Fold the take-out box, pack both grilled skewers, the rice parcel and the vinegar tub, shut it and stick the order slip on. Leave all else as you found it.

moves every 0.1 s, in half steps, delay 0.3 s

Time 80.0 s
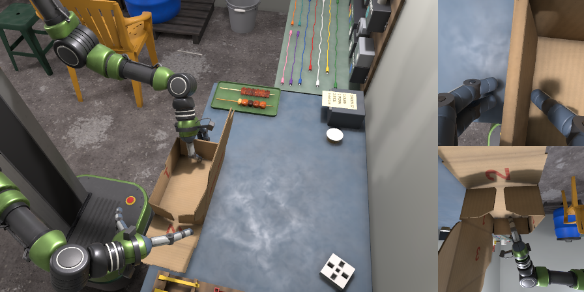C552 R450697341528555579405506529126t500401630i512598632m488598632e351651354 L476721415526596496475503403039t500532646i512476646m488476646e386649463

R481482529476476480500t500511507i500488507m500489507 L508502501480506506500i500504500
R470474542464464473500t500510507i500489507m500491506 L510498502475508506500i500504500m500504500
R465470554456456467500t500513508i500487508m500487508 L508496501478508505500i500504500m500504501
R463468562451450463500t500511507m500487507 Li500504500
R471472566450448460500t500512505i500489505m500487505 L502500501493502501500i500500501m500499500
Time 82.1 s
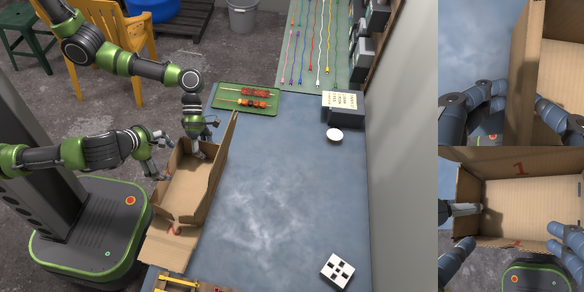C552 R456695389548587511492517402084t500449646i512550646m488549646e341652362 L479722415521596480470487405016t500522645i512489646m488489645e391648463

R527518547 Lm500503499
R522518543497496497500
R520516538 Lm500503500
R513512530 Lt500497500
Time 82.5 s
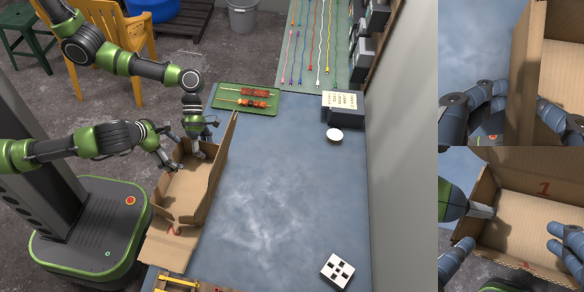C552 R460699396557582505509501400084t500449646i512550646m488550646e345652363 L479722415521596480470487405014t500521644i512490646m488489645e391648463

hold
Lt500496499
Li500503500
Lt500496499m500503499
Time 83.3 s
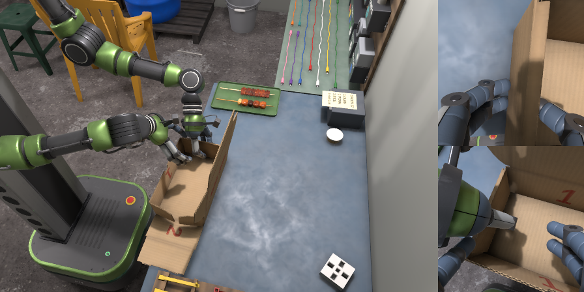C552 R465702404558581505511499401084t500449646i512550646m488550646e350652364 L479722415521596480470487405010t500519644i512492646m488491645e391648463

L495494502
Li500502499
hold
hold
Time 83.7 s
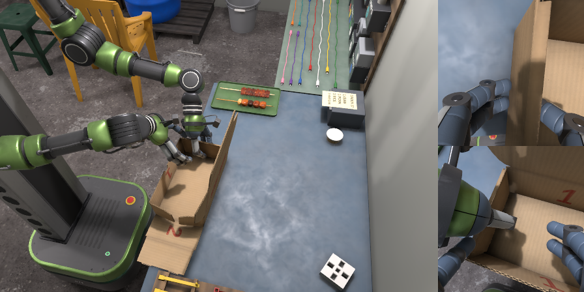C552 R465702404558581505510499401084t500449646i512550646m488550646e350652364 L479722415521596480470486405008t500518644i512493646m488492645e391648463

Lm500502500
hold
hold
R498506499500502500500 Lt500497499
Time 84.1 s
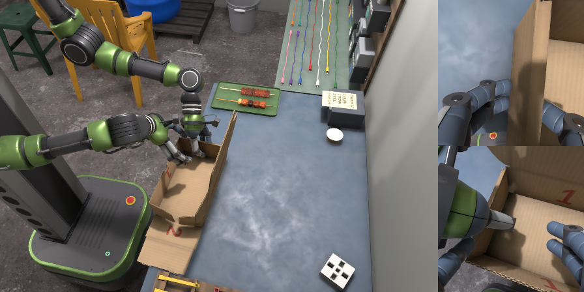C552 R465702404558581505510499401084t500449646i512550646m488550646e350652364 L479721415521596480470486405008t500518644i512493646m488493645e391648463

R499512497 Lm500503499
R499518497500504500500
R499520497
R499520497
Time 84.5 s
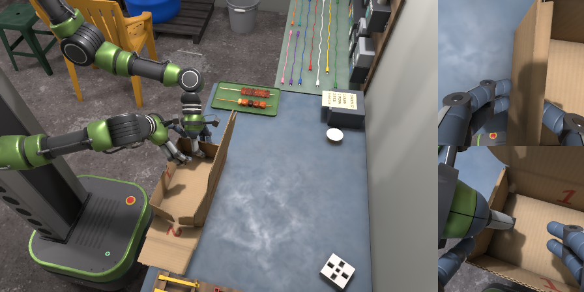C552 R465702404558581505510499401084t500449646i512550646m488550646e350652364 L479722415521596480470486405008t500518644i512493646m488493645e391648463

R497522497t500501500
R495526496
R495528496t500503500
hold
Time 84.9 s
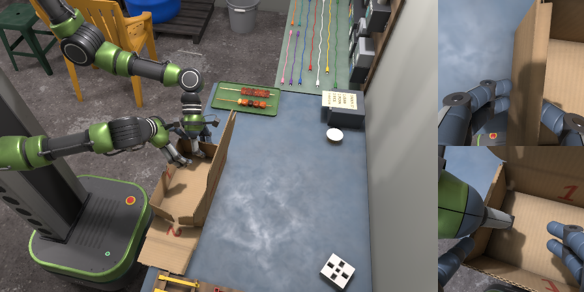C552 R465705404558581505509500400085t500448645i512550646m488550646e350652364 L479722415521596480470487405007t500518644i512493645m488493645e391648463

Rt500504501
hold
Rt500505502
Rt500506502 Li500501500
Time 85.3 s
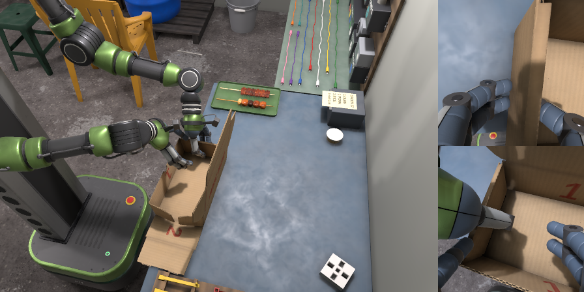C552 R465706404559580507509502400087t500446644i512550646m488550646e350651364 L478721415521596480470487405007t500517644i512493645m488493645e391648463

hold
R497524497t500506502
R501528494t500507502 Li500502500m500504499
R503532493
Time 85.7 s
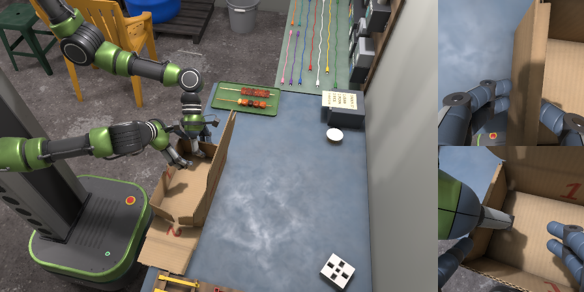C552 R465706404559580508508503400086t500447645i512550646m488550646e350651364 L478722415521596480470487405007t500517644i512493646m488493645e391648463

R504538491 Lm500504498
R504540491488500503500t500509501 Lt500497500i500503499m500505498
L500500500t500496499
Rt500511502 Lt500495499i500504498m500506497
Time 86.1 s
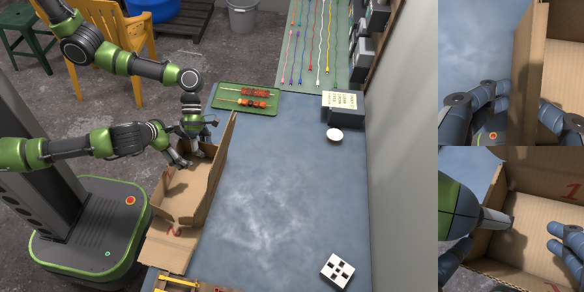C552 R465706403559580509509504401087t500446645i512550646m488550646e350651364 L478721415521596480470487405007t500517644i512493646m488493646e391648463

Lt500495498i500505498m500507497
Rt500513502
Rt500514502 Lt500495498i500505498
R502534496t500515502 Lt500496499i500504499m500506498
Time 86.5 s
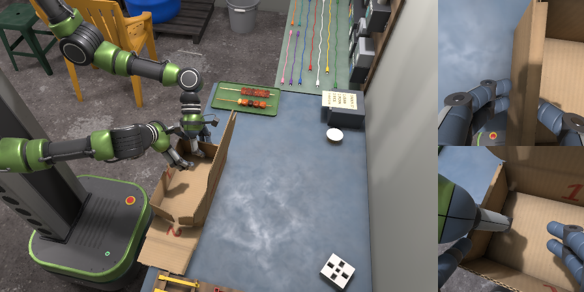C552 R466707403559580511511506401088t500445644i512550646m488550646e351651364 L478721415522596480470487405006t500517644i512493646m488493646e391648463

R499518497t500515503 Lt500499500i500501500m500502500
R497498501t500516503 Lt500501500i500499500m500499500
R497478503484506502500 Lt500502500i500498500m500498500
R497466503t500515501 Lt500503500i500496500m500496500
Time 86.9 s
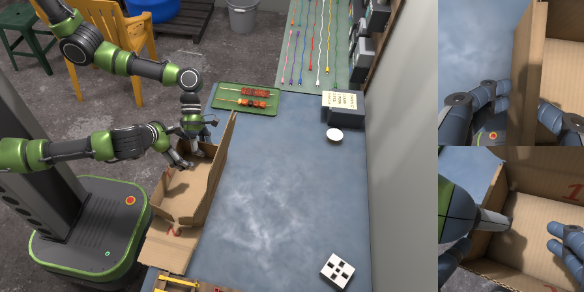C552 R466707403559580511511506401088t500445645i512550646m488550646e351651364 L478721415521596480470487405006t500516644i512493646m488493646e391648463

R496466500 Lt500503500i500495500m500495500
Rt500503499 Lt500509500i500485500m500486500
R495490502t500492499 Lm500487500
Rt500489499 Lt500505500i500489500
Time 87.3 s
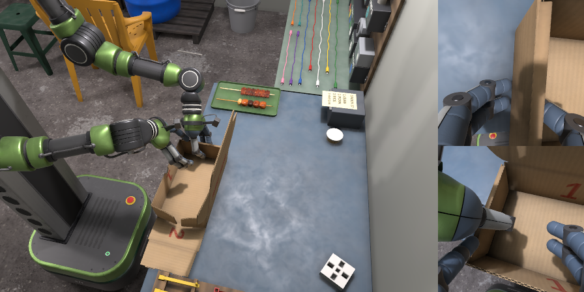C552 R466704404558581506509501400077t500456647i512550646m488550646e350652364 L479721415521596480470486406012t500520645i512492647m488491646e391648463

Rt500490499 Lt500499500
Lt500497500
R498500499 Lm500498501
Lm500497501
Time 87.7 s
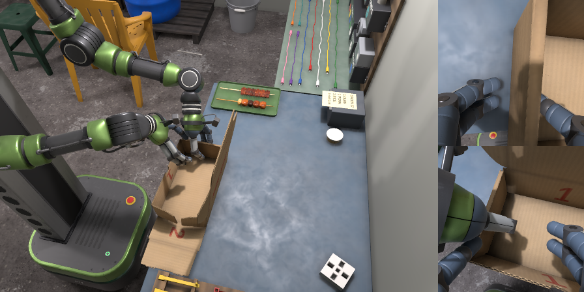C552 R465701404558581504508499400079t500454646i512550646m488550646e350652364 L478721415521596480470486405032t500528645i512478647m488479646e391648463

hold
Lm500497501
Lm500497501
R495498496t500504500i500496500m500495500 Lt500497501i500504500m500502501
R483492475t500512500i500488500m500487500 L498500499504500500500t500496500i500505500m500504500
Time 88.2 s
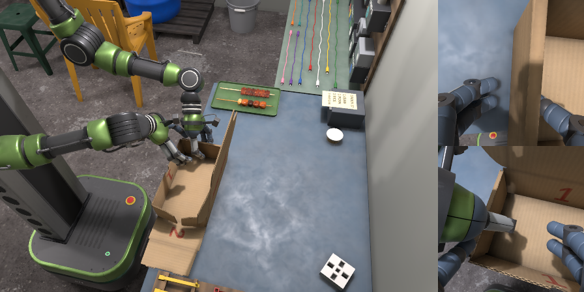C552 R465702404558581504508499400084t500449646i512550646m488550646e350652364 L478721415521596480470486405031t500525645i512476647m488477646e391648463

R468486449t500512500i500488500 L497500497508498497500t500496500
R454482422501504503500t500512500i500488500m500488500 L495500491512496497500t500495500i500505500m500505500
R444480405504510506500m500494500 L494498489516496494500t500495500i500505500m500504500
R436484393507520510500i500497500 L494496489518496495500t500495500i500505500m500504500
R431488384509528515500t500503500i500497500m500497500 L496496489515496496500t500495500i500505500m500505500
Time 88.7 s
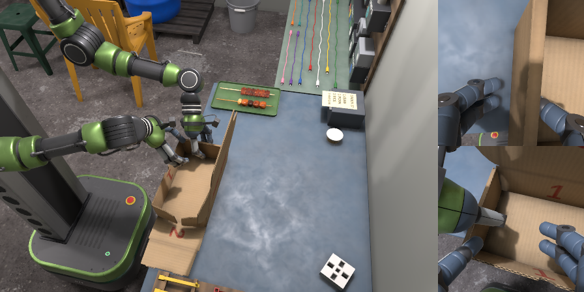C552 R462700399558581504508499400063t500459646i512540647m488539646e347652364 L478721415522596483471489405024t500521645i512481647m488480646e391648463

R431492379510532517500t500505500i500495500m500495500 Lt500495500i500505500
R431492379512534518500t500502500i500498500m500499500 Lt500495500i500505500m500504500
R432492378512534518500t500507498i500495499m500495499 L494500504501498498500t500495500i500505500m500505500
R431492379512536518500t500502500i500498500m500499500 L488500508501496498500t500499500i500501500
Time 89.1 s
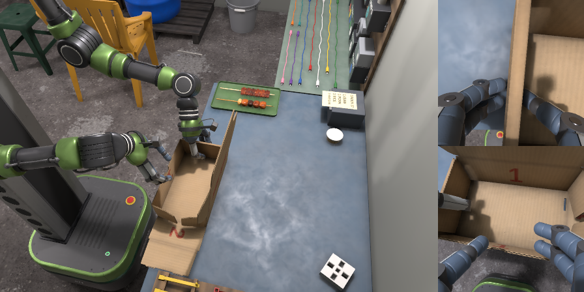C552 R452698380553585501496503400052t500465646i512534647m488534646e336652362 L478721413524597492473499404012t500515645i512486647m488485646e389649462

R430492377510536517500t500507498i500495499m500495499 L482500512500496500500t500498499i500503499m500501500
R431494379510534517500t500498501i500500501m500499501 L481500513500496500500t500493497i500506497m500503498
R439494392508530517500 L483500514500496500500t500488495i500509496m500507497
R450494412507526514500 L483500514500496500500t500487494i500510496m500508496
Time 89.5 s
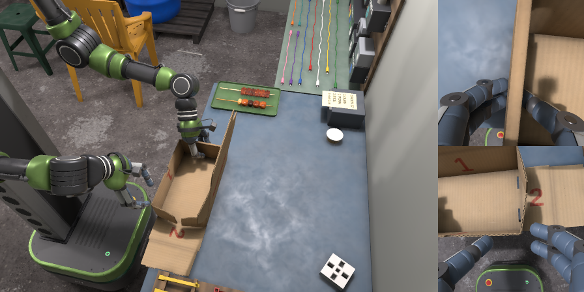C552 R440697359544590498476509403043t500470645i512530646m488531646e328651365 L477721414525597493475500403007t500513646i512489647m488489647e388649462

R468496444504518511500t500499500 Li500510496m500508497
R484498471
hold
hold
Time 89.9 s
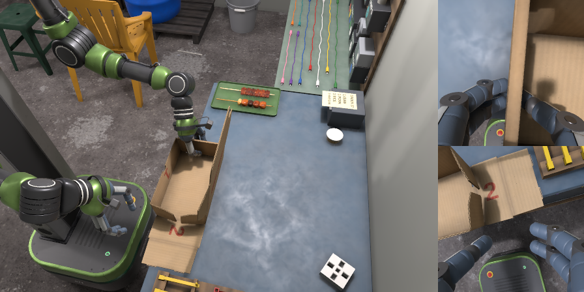C552 R430696342535593496459512409044t500469646i512531647m488530647e327651369 L474721416525597494477500403004t500511645i512489647m488489646e384650463

hold
L497498501
Lt500494498i500505498m500504498
Lt500499500i500501500m500501500
Lt500502500i500499500m500498500
Lt500503500i500497500m500497500
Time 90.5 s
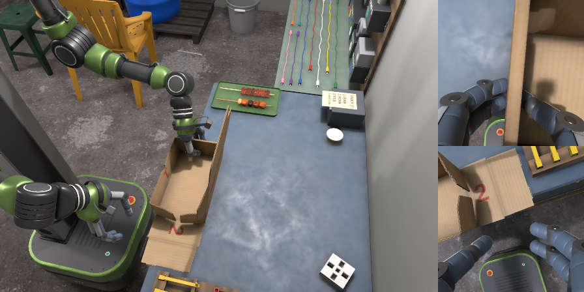C552 R429696340534594495457511411044t500469645i512531647m488530647e328651370 L474721416525597494477500403004t500511645i512489647m488489646e383650464

Lt500504500i500496500m500496500
Lt500508500i500491500m500492500
Lt500518499i500484499m500485500
Lt500528498i500478499m500478500
Lt500536497i500474500m500473500
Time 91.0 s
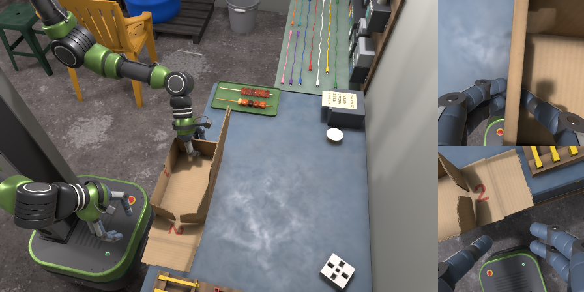C552 R429696340534594495457511411044t500469645i512531647m488530647e328651370 L474721416525597494477500403011t500515645i512486647m488486646e383650464

Lt500536495i500477500m500476500
Lt500528496
Lt500504501
Lt500490504
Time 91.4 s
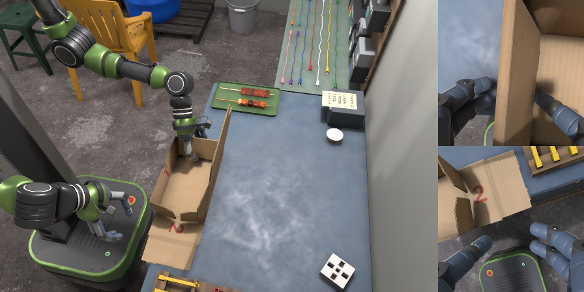C552 R429696340534594495457511411044t500469645i512531647m488530647e328651370 L474721416525597494477500403059t500542644i512466646m488466647e383650464

Lt500486504
Lt500491502i500499500
hold
L497490501
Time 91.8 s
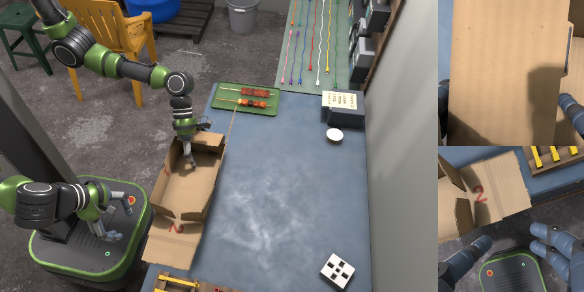C552 R429696340534594495457511411044t500469645i512531647m488530647e328651370 L474721416525597494477500403092t500560643i512451646m488451647e383650464

L497476501499500497500
L496458500498500495500
L496442498499500493500
L495430498498498490500
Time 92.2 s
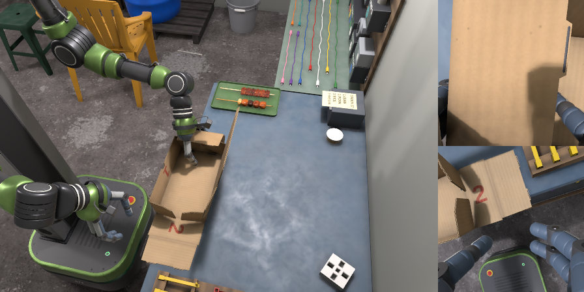C552 R429696340534594495457511411044t500469645i512531647m488530647e328651370 L474721416525597494477500403084t500552645i512450646m488450647e383650464

L495424498498498490500
L495430487500500491500
L495442467501504492500
L495458443502508495500
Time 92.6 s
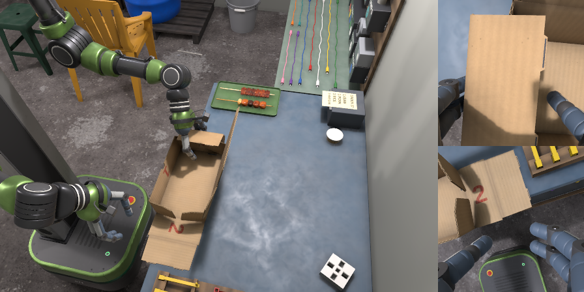C552 R429696340534594495457511411044t500469645i512531647m488530647e328651370 L473712416529596493477500403084t500552645i512450646m488450647e380651465

L493474422503512497500
L493488412503514499500
L492502409504514500500
L495518423505510504500
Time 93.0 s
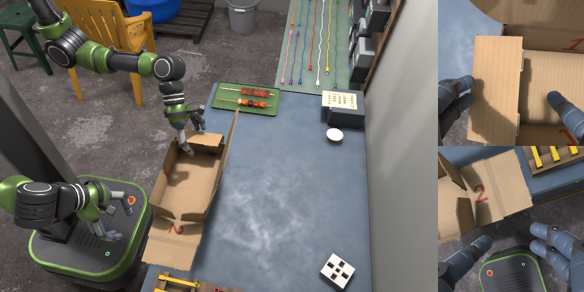C552 R429696340534594495457511411044t500469645i512531647m488530647e328651370 L473702412533594493476501403084t500552645i512450646m488450647e378651465

L497542448505508509500
L499560473504504511500
L500574491503502512500
L499578502501500513500
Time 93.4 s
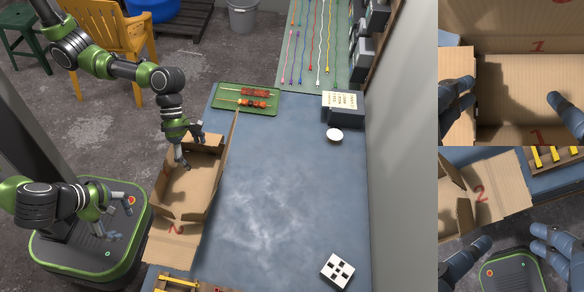C552 R429696340534594495457511411044t500469645i512531647m488530647e328651370 L472702397532594493469504405084t500552645i512450646m488450646e384650459

L499578506501500513500
L496588509m500499504
L495592511
L508504501499500502500t500498500i500501500m500504509
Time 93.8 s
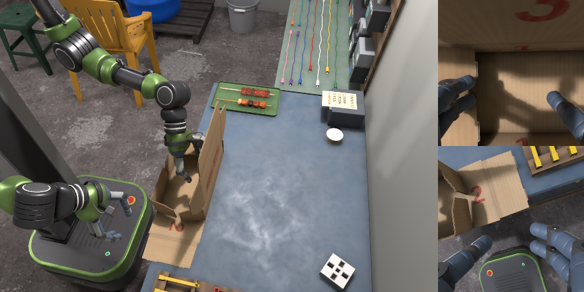C552 R429696339534594495457511411044t500469645i512531647m488530647e328651369 L472709392527596497467506406084t500552645i512450646m488450643e390647455

Lm500506511
Lm500506510
L503506508m500508506
Lm500510504
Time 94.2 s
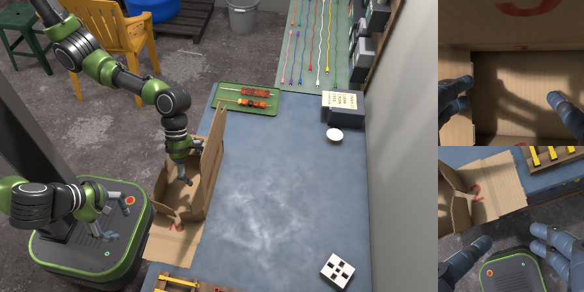C552 R427696339534594496457511411044t500469645i512531647m488530647e328651369 L473711391527596505469513406086t500551645i512450646m488447641e393646452

L492510507m500512502
Lm500512501
L495510506m500513500
L496508505m500513500
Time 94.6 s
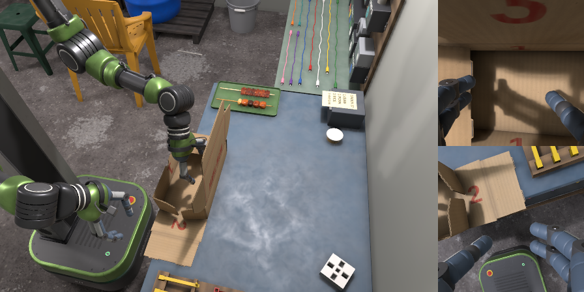C552 R429696340534594495457511411044t500469645i512531647m488530647e328651369 L474709391527596503468512406084t500550645i512451646m488446649e393646453

L496506505m500512499
L496502505m500508499
Lm500497498
Lm500493498
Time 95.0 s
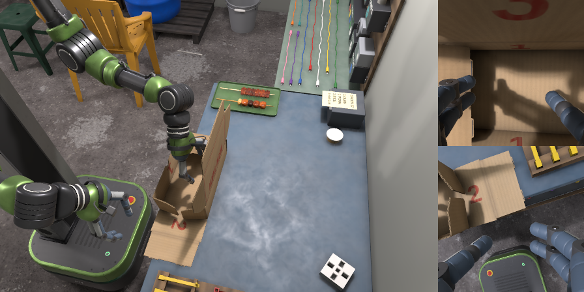C552 R429696340534594495457511411044t500469645i512531647m488530647e328651369 L474709391526596502468511406082t500550645i512451646m488451649e392646453

L499498502498500499500m500493499
hold
hold
hold
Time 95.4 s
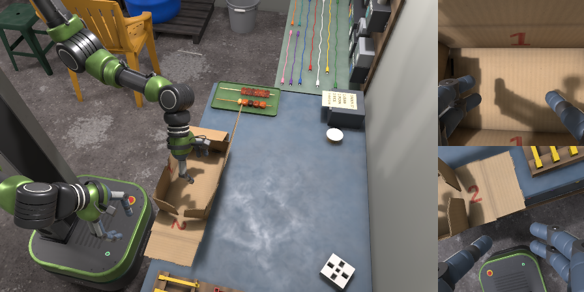C552 R429696340534594495457511411044t500469645i512531647m488530647e328651370 L474710392525597500468509406079t500550645i512451646m488456647e392647454

R517490530t500492500i500507499m500508499 L496476505t500492500i500508500m500507500
R537480558t500484500i500515499m500516499 L491454509t500488500i500512500m500511500
R563476589497494501500t500481501i500519500m500519500 L492430518496500498500t500488500i500512500m500511500
R582482605496490500500t500486500i500514500 L492424532491500500500t500488500i500512500m500512500
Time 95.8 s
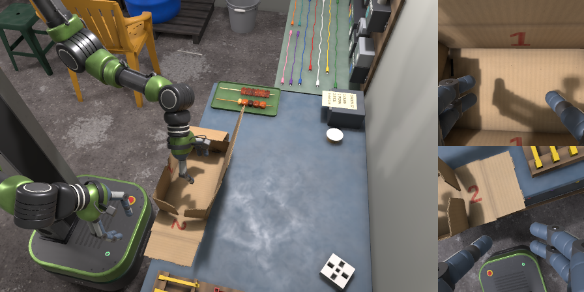C552 R429696340534594495457511411044t500469645i512531647m488530647e328651370 L474710392526597500468508406081t500550645i512451646m488452647e392647454

R602500611491480500500 L499434561476502500500t500496500i500503500m500503500
R614516612487474501500 L508452591461504500500t500485497i500511498m500511498
R621528611484468502500 L513468613450506499500t500496500i500505500m500504500
R622534609484468502500 L516474621445506500500t500488498i500510499m500510498
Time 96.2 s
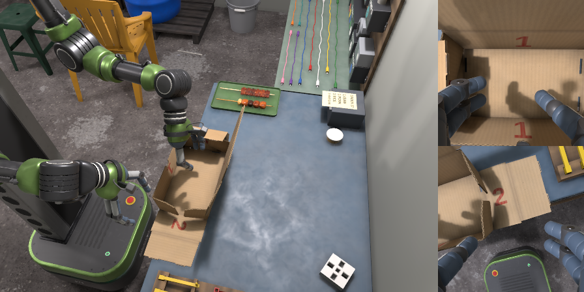C552 R440693354533594495460509409081t500450646i512548647m488548647e331651365 L473698395526596496468505406053t500536645i512465646m488465647e389648456

R609550599487470505500 L516482621443508501500t500503501i500500501m500500501
R593566581491474509500 L518494616442510503500
R560592551498482514500 L518518602442514507500m500497501
R531608523503490519500 L518540582448518509500
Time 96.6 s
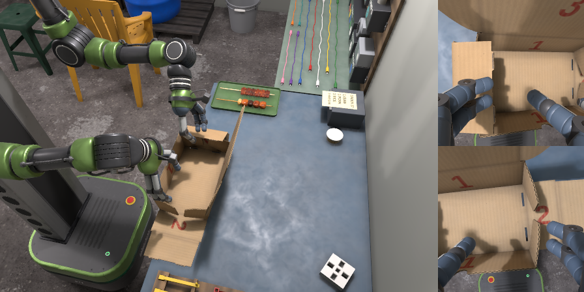C552 R461698372533594492476500403084t500449645i512550647m488549647e349652362 L475693413525591469465479409036t500526644i512473646m488472646e384650465

R508604506504496515500 L513554550461514509500
R500586500502500510500 L504560520475510506500
R498566499498500505500 L498558499486506502500
R496550498494500504500 L495552491493504501500
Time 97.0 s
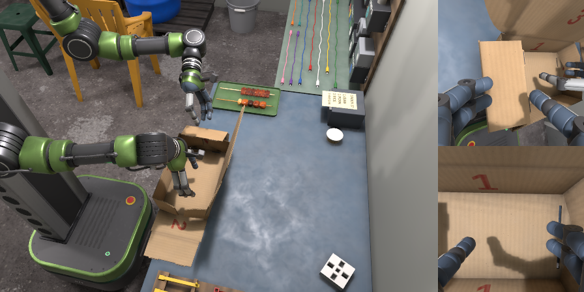C552 R471716381524597493486496401084t500449645i512550647m488549647e369648364 L479697429517575436459447426043t500531645i512470646m488470647e392648472

R496534498 L497534492
R495534498 L500520496
hold
hold
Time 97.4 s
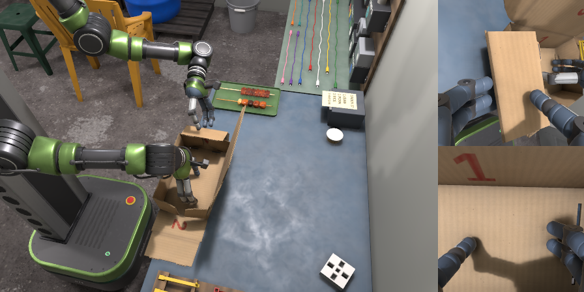C552 R471722381522597493486496401083t500450645i512550647m488550647e373646364 L478706429514571431457441431043t500531645i512470647m488470647e398646473

R494532495492500503500t500498502
Rt500497502
hold
hold
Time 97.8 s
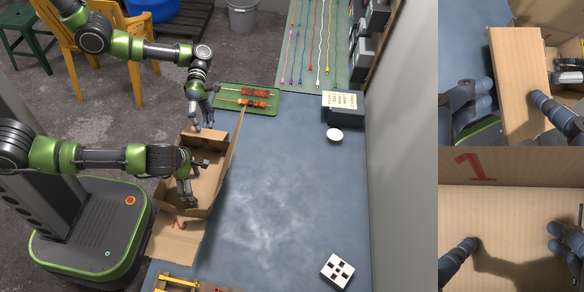C552 R471722382522597494486497401083t500451644i512550647m488551646e373646364 L478707429514571431457441431043t500531645i512470646m488470647e399646473

Rt500496502m500499501
L507502499
hold
R495534498m500499501
Rt500496501
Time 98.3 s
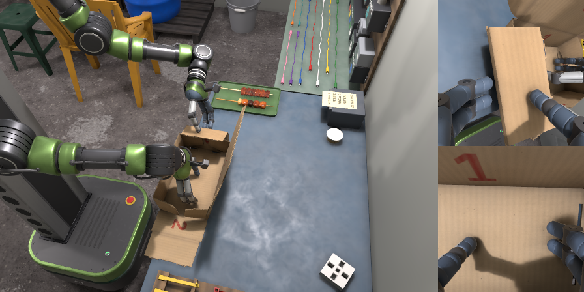C552 R471722381522597494487497401083t500450645i512550647m488550646e373646364 L478707429514571431457442431043t500531645i512470646m488470647e398646473

hold
Rt500495501 L503502499
hold
Rt500494500 L501504492
L499506478504498500500
L495508463507496499500
L494508454512492497500
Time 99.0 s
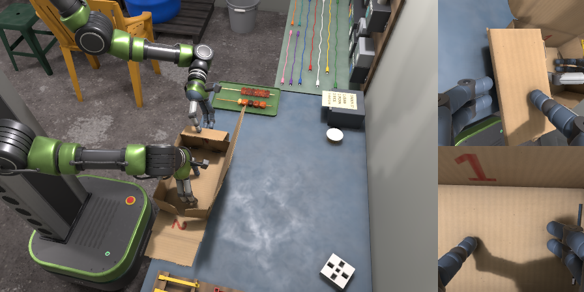C552 R471722381522597494487497401083t500450646i512550647m488550647e373646364 L478707429514571431457442431043t500531645i512470646m488470647e399646473

Rt500494500 L493508453518492495500
L495506456522490495500
Rt500493500 L496506465527488494500
L498506475528488495500
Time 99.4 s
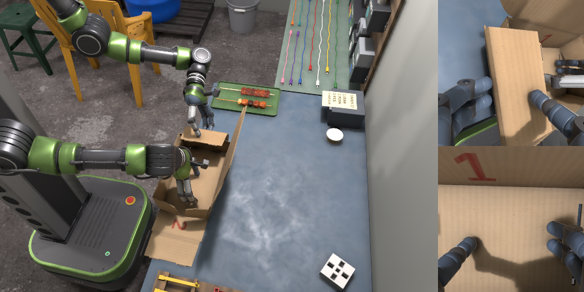C552 R471722381522597494487497401083t500450646i512550647m488550647e373646364 L478708423517574435459446427044t500531645i512470647m488470647e394647470

Rt500493501 L498508484528488495500
L500512489528488495500i500501500
L501516494530486496500
L503526499534486498500t500498501
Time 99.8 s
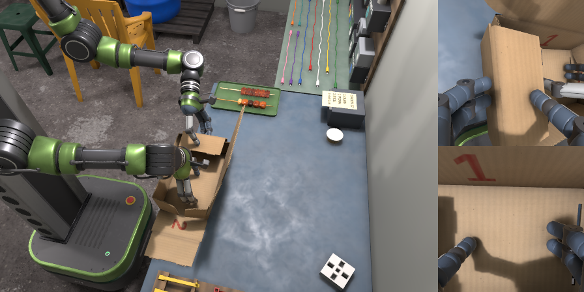C552 R471722381522597494487497401083t500450645i512550647m488550647e374646364 L477709418522582447461457418044t500531645i512469647m488470647e389649468

L503536503536486498500
L506552507537486501500t500495501
Rt500493500 L507564510535488505500t500493501
L507568508t500490501
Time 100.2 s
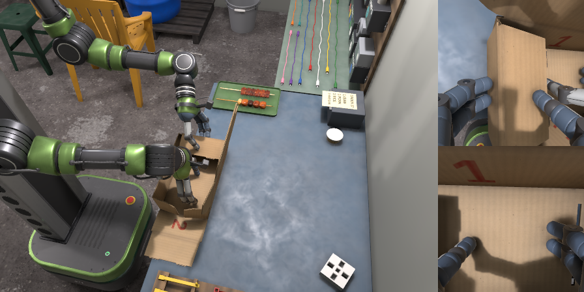C552 R471722381523597494487497401083t500449646i512550647m488549647e374646364 L476709417528589465467474409048t500535645i512470647m488470647e383650467

L506568505523494503500t500488501
R509508500501500503500m500501500 L512508499499500502500t500490502i500496500m500496500
Rt500493500 L510508498500500500500
R509508500m500501500 Lt500489502
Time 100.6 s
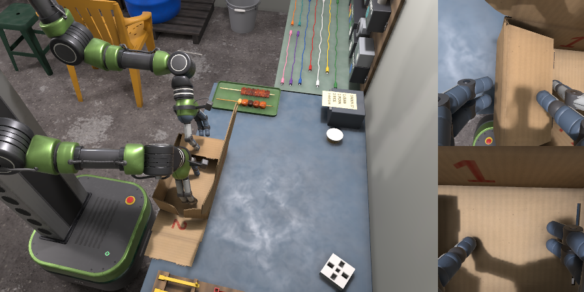C552 R471721381524597493486497401083t500449646i512550647m488549647e374646364 L476709418528592474471483406052t500539644i512470647m488470647e384650466

hold
Rt500499500 Lt500489500
R496498498t500489499i500511500m500511500 Lt500490499
R496480498t500480498i500519500m500522500
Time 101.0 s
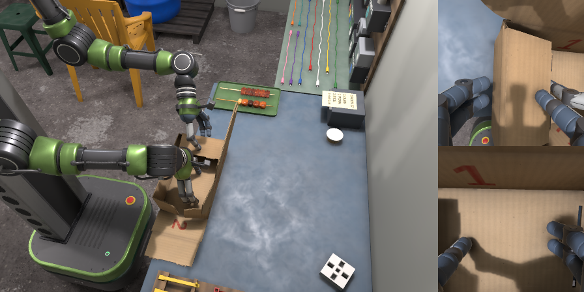C552 R472722381522597494486497401090t500443646i512550647m488551646e374646364 L478709417527592470471478407053t500537647i512467647m488467647e384650466

R495458496t500472494i500526498m500534495 Lt500491498
R495438496t500477492i500527492m500529491 Lt500491498
R491426496t500480488i500527487m500524487
R486414498t500480485i500527483m500522485
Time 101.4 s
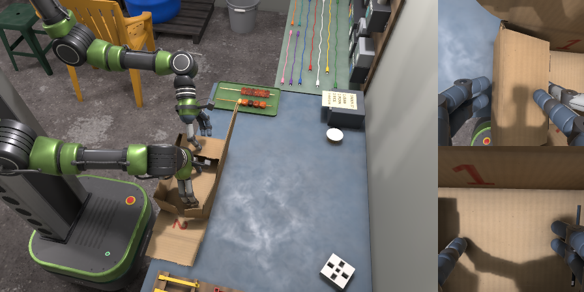C552 R472721381522597494486497401109t500434645i512559647m488560647e374646364 L478708417528592472471480406051t500535647i512467646m488466647e383650466

R478410495504506502500m500516489 Lt500494499
R470412484512516508500 Lt500497499
R464428468525532513500t500493494i500504497 Lt500499500
R458452451540548522500t500493494 Lt500501500
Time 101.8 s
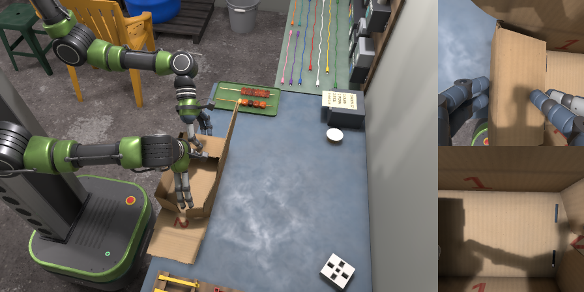C552 R471709380523597494486497401126t500407634i512591636m488593635e370647363 L478709417528592473471481406047t500531645i512467646m488466647e383650466

R455478434553562528500t500493494 Lt500501500
R455492425559570531500t500498499 Lt500502500
R452496422560572533500t500501500 Lt500502501
R452496422558572532500t500502502 Lt500503501
